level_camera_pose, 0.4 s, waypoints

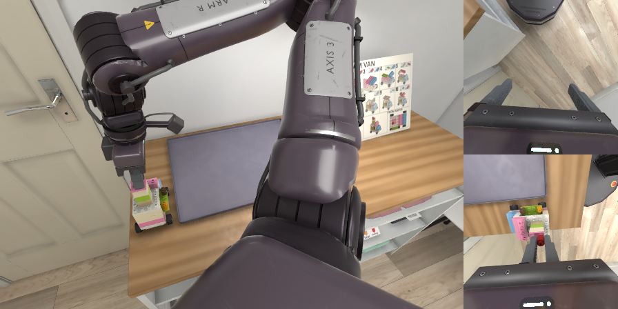R -204 362 305, -12 99 -3, 30 1 -95, 14. L -441 405 41, 0 100 0, -45 0 -89, 110. Base. Head -63 43. Camera 546, 0 68 73, 100 0 0
R449590326488599497530501405014 L390601260500600500455500411110 B500500500 E500500

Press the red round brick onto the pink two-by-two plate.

R449592326488599496530500405000 L389601260500600500455500411110
